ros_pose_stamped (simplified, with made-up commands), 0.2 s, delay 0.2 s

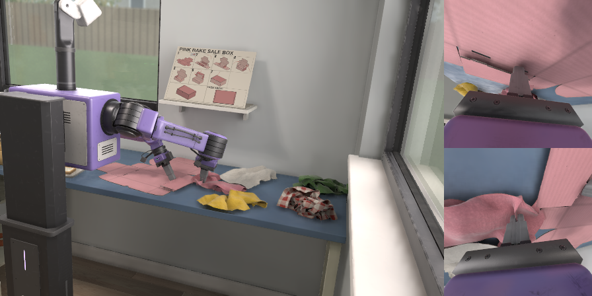R 564 -324 25, 23 18 -96, -9 98 17, 3. L 523 -183 20, 3 -50 -86, 99 12 -4, 0. Base. Camera -1036 -934 629, 92 30 -25, 33 -94 7
right_pose: {position: {x: 0.5638, y: -0.3241, z: 0.0246}, orientation: {x: -0.033, y: 0.989, z: 0.089, w: 0.117}}
right_gripper: {position: 0.0027}
left_pose: {position: {x: 0.5226, y: -0.1829, z: 0.0204}, orientation: {x: 0.636, y: 0.726, z: -0.186, w: 0.182}}
left_gripper: {position: 0.0000}
base: {forward: 0.0000, left: 0.0000, turn_left: 0.000}

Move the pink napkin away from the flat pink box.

right_pose: {position: {x: 0.5650, y: -0.3243, z: 0.0230}, orientation: {x: -0.033, y: 0.989, z: 0.089, w: 0.117}}
right_gripper: {position: 0.0002}
left_pose: {position: {x: 0.5274, y: -0.1830, z: 0.0135}, orientation: {x: 0.503, y: 0.828, z: -0.200, w: 0.142}}
left_gripper: {position: 0.0005}
